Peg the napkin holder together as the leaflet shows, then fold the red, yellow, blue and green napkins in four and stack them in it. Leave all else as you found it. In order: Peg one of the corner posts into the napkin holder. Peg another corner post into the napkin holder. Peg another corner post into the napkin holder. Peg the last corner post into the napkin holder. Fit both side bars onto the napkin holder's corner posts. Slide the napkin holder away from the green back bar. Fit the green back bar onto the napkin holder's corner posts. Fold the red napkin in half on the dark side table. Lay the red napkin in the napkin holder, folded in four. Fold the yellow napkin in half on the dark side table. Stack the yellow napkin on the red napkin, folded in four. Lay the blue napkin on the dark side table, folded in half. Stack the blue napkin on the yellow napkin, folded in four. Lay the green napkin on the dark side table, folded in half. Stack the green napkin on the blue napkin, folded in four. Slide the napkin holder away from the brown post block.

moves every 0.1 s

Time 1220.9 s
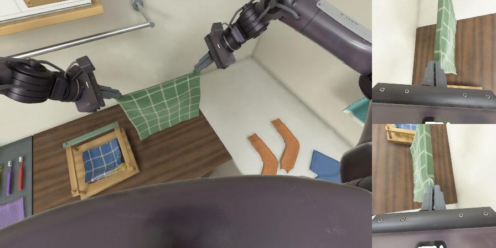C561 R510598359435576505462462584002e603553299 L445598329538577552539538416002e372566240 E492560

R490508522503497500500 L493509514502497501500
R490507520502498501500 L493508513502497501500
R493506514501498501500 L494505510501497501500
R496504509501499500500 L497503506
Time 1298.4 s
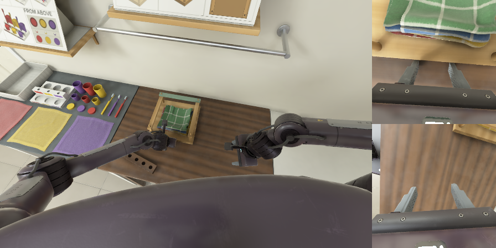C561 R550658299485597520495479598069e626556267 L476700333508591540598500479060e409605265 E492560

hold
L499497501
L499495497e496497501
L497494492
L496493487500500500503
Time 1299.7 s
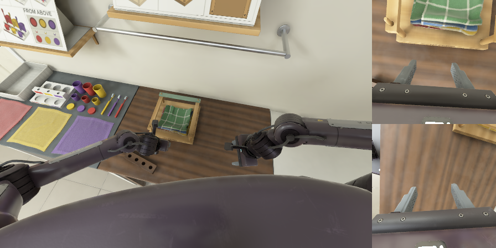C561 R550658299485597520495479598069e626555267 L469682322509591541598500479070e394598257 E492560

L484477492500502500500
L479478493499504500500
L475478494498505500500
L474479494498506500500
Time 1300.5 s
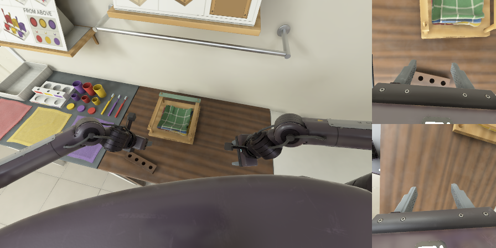C561 R550658299485597520495479598069e626556267 L451663316513592537594500467070e379582247 E492560

L481485496499503501500
L488490497499502501500
L495495498
hold
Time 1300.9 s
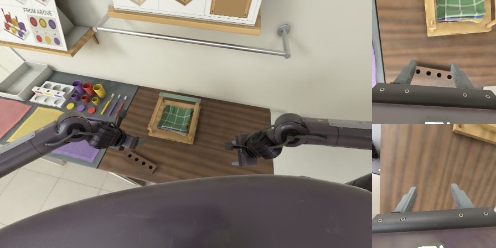C561 R550658299485597520495479598069e626555267 L444657315514593535593500463070e376577245 E492560

hold
hold
hold
hold
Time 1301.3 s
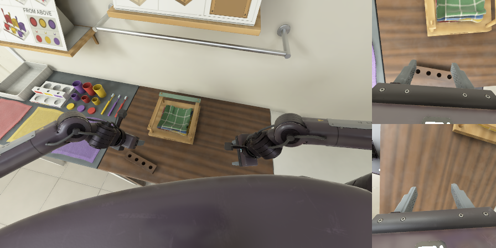C561 R550658299485597520495479598069e626555267 L444657315514593534593500463070e376577245 E492560

hold
hold
hold
hold
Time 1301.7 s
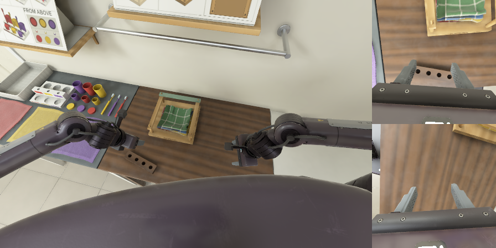C561 R550658299485597520495479598069e626555267 L444657315514593534593500463070e376577245 E492560

done
